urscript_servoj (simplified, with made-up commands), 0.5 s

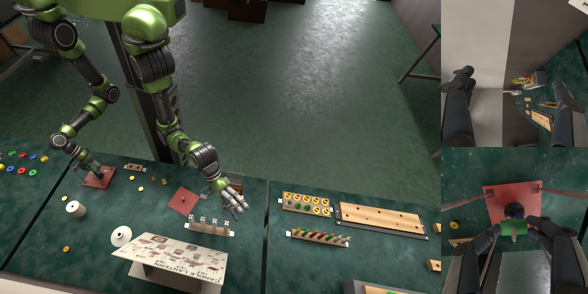R joints 0 -19 112 40 -101 81, 319 -152 102, 0 0 -100, 24 -97 0, 40, tips 0 -29 146, 12 28 146, -12 28 146. L joints 59 -5 132 -1 -85 0, 339 664 411, 49 86 -14, -8 -12 -99, 126, tips 0 75 145, 12 -74 147, -12 -74 147. Torso joints 732. Base. Camera 618 694 1176, -54 -21 -81, -40 92 3
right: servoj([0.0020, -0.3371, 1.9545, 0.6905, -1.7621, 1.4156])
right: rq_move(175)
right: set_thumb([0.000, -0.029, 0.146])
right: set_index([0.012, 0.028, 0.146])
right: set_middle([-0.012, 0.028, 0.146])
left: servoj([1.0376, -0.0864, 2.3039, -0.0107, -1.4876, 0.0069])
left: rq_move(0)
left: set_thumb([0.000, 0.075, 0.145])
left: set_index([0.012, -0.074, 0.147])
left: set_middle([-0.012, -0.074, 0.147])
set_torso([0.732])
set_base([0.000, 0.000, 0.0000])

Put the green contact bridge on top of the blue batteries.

right: servoj([-0.0196, -0.3383, 1.9330, 0.6662, -1.7184, 1.4073])
right: rq_move(205)
right: set_thumb([0.000, -0.022, 0.144])
right: set_index([0.012, 0.022, 0.145])
right: set_middle([-0.012, 0.023, 0.145])
set_base([0.000, 0.000, -0.0001])
